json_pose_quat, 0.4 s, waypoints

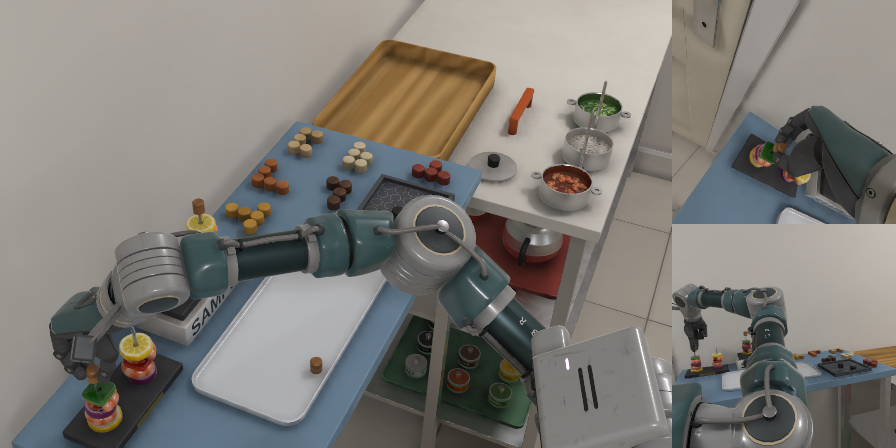R 664 83 114, 1 0 -100, 99 15 1, 12, tips 15 33 124, 23 60 125, 7 61 124, -10 40 65, -21 39 59. Base. Camera 27 513 957, 42 -64 -65, -83 -55 0
{"arm": {"position": [0.664, 0.083, 0.114], "rotation": [0.003, 0.652, 0.758, 0.004], "gripper": 0.012, "thumb": [0.015, 0.033, 0.124], "index": [0.023, 0.060, 0.125], "middle": [0.007, 0.061, 0.124], "ring": [-0.010, 0.040, 0.065], "little": [-0.021, 0.039, 0.059]}, "base": [0.000, 0.000, 0.000]}

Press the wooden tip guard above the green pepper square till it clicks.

{"arm": {"position": [0.664, 0.084, 0.120], "gripper": 0.000, "thumb": [0.016, 0.042, 0.122], "index": [0.023, 0.056, 0.124], "middle": [0.006, 0.058, 0.123], "ring": [-0.010, 0.040, 0.061], "little": [-0.020, 0.039, 0.055]}}
